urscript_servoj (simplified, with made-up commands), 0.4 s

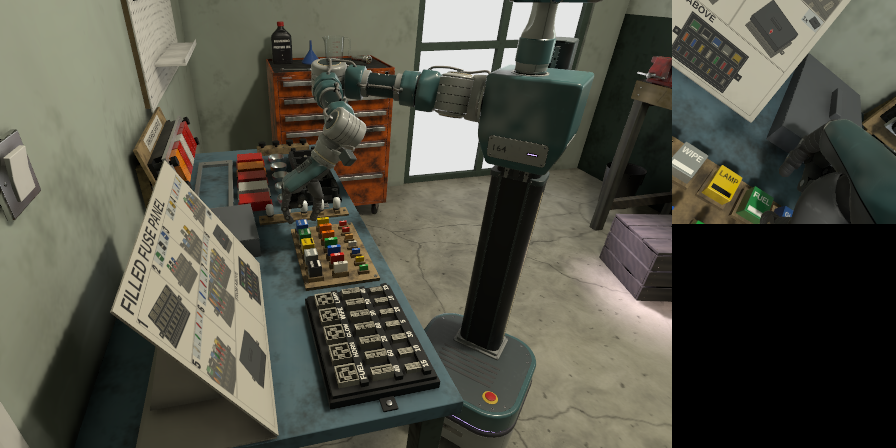R joints 104 75 -110 122 53 -82 92, 487 -331 83, 0 1 -100, 76 -65 -1, 22, tips 15 21 124, 15 73 125, 6 43 74, -10 40 66, -22 39 59. Torso joints 640. Camera 1115 226 556, -70 -51 -51, -59 81 0
servoj([1.8210, 1.3123, -1.9202, 2.1358, 0.9171, -1.4388, 1.6080])
rq_move(198)
set_thumb([0.015, 0.021, 0.124])
set_index([0.015, 0.073, 0.125])
set_middle([0.006, 0.043, 0.074])
set_ring([-0.010, 0.040, 0.066])
set_little([-0.022, 0.039, 0.059])
set_torso([0.640])

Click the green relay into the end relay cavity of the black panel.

servoj([1.7957, 1.3119, -1.9286, 2.1373, 0.8906, -1.4210, 1.6266])
set_index([0.015, 0.072, 0.125])
set_little([-0.021, 0.039, 0.059])
